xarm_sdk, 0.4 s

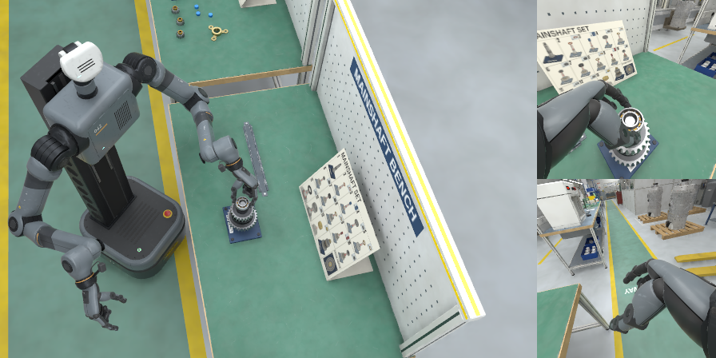R 515 -501 243, 62 25 -74, 29 -95 -8, 48, tips 17 2 124, 28 90 125, 6 44 75, -13 40 66. L 623 80 184, 14 -55 -82, -92 -37 9, 29, tips 18 -14 124, 26 -75 125, 6 -45 63, -14 -43 57. Base. Camera 1062 -663 1922, -21 44 -87, 85 52 6
right.set_servo_cartesian([514.6, -501.5, 242.6, -173.9, -41.6, 13.1])
right.set_gripper_position(428)
right.move_thumb(16.9, 2.3, 123.8)
right.move_index(27.5, 90.2, 125.4)
right.move_middle(5.6, 44.0, 74.8)
right.move_ring(-13.1, 40.5, 66.4)
left.set_servo_cartesian([622.7, 80.1, 183.9, 173.5, -34.4, -64.4])
left.set_gripper_position(260)
left.move_thumb(18.4, -14.2, 123.7)
left.move_index(26.1, -75.3, 124.7)
left.move_middle(5.6, -44.8, 63.0)
left.move_ring(-13.6, -43.0, 56.8)
base.move(0.0, 0.0, 0.0)

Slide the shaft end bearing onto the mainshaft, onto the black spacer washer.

right.set_servo_cartesian([514.5, -501.6, 242.6, -173.9, -41.7, 13.1])
right.move_thumb(16.9, 2.0, 123.8)
right.move_index(27.4, 90.6, 125.3)
right.move_middle(5.6, 44.0, 74.9)
right.move_ring(-13.3, 40.5, 66.1)
left.set_servo_cartesian([622.3, 80.5, 164.6, 173.6, -34.5, -64.4])
left.set_gripper_position(125)
left.move_thumb(21.1, -34.6, 120.5)
left.move_index(25.1, -58.3, 120.9)
left.move_middle(5.6, -44.8, 62.9)
left.move_ring(-13.5, -43.1, 56.8)
